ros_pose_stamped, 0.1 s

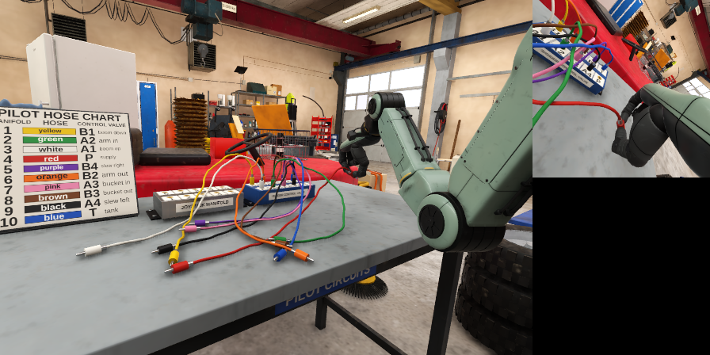R 558 -369 961, 2 -27 -96, 89 -43 14, 2, tips 22 41 128, 25 70 131, 8 55 75, -14 52 67. Camera 133 435 1100, 71 -68 -18, -69 -73 4
pose: {position: {x: 0.5584, y: -0.3685, z: 0.9609}, orientation: {x: 0.842, y: 0.522, z: -0.063, w: 0.123}}
gripper: {position: 0.0024}
thumb: {thumb_x: 0.0219, thumb_y: 0.0405, thumb_z: 0.1284}
index: {index_x: 0.0253, index_y: 0.0696, index_z: 0.1311}
middle: {middle_x: 0.0083, middle_y: 0.0545, middle_z: 0.0754}
ring: {ring_x: -0.0135, ring_y: 0.0516, ring_z: 0.0674}

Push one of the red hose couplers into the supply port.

pose: {position: {x: 0.6148, y: -0.3758, z: 0.9703}, orientation: {x: 0.875, y: 0.478, z: 0.061, w: 0.047}}
gripper: {position: 0.0000}
thumb: {thumb_x: 0.0251, thumb_y: 0.0614, thumb_z: 0.1164}
index: {index_x: 0.0291, index_y: 0.0496, index_z: 0.1180}
middle: {middle_x: 0.0083, middle_y: 0.0545, middle_z: 0.0756}
ring: {ring_x: -0.0135, ring_y: 0.0521, ring_z: 0.0669}
